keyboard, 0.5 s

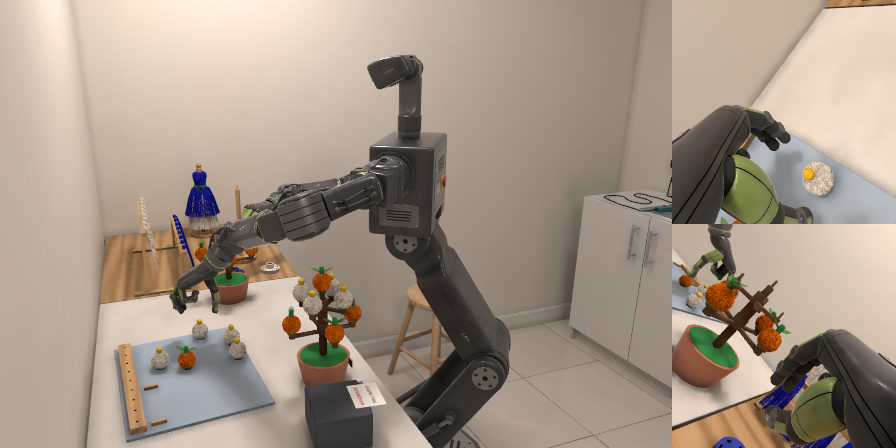R -291 579 1774, -43 78 -45, -40 -61 -68, 20, tips 15 29 124, 24 64 126, 7 65 125, -10 40 66, -22 39 60. L -355 624 1318, 0 100 1, 100 0 -10, 69, tips 15 -4 124, 24 -88 125, 7 -89 125, -10 -40 66, -22 -39 60. Base. Camera 721, 0 29 96, 100 1 0

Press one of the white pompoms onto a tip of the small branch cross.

R> x1 L> a2 f44 w7 x19 thumb 0 -10 0 index 0 9 0 middle 0 10 0
